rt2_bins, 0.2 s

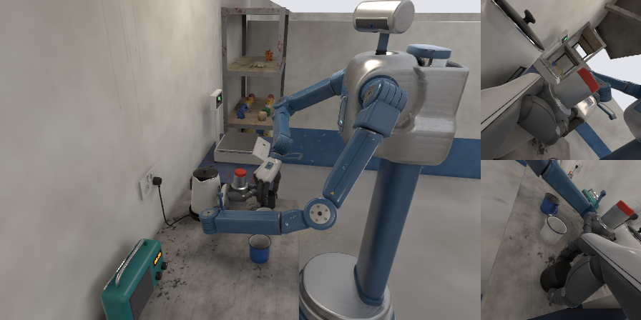R 481 130 53, 1 0 -100, 50 87 0, 68, tips 20 20 177, 34 107 178, 9 110 179, -15 61 79, -32 59 72. L 559 213 144, -82 -57 -2, -57 82 -4, 1, tips 21 -46 170, 30 -73 174, 6 -64 170, -17 -68 169, -37 -117 156. Camera 406 1387 869, 15 -89 -44, -98 -17 0

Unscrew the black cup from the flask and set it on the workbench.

0 128 129 128 128 128 128 111 129 127 128 127 132 128 128 130 127 128 127 131 128 126 131 128 128 128 128 128 128 255 128 128 128 128 128 128 128 128 128 128 128 128 128 128 128
